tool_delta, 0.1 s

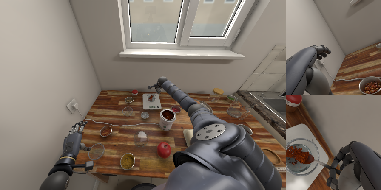R 146 579 699, 23 97 6, -27 1 96, 0, tips 18 35 107, 19 53 108, 7 44 67, -10 42 59, -21 40 54. L -303 508 247, -2 76 65, 24 64 -73, 96, tips 15 23 117, 21 -117 117, 4 -117 118, -13 -118 115, -27 -112 97. Base. Head -37 41. Camera 681, 0 66 75, 100 0 0

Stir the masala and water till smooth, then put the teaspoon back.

R505500490501483500500t500504498i501496497m500500500r500500499l500501499 L500500500t499500500i500499499m500500500l499498498 B500500500
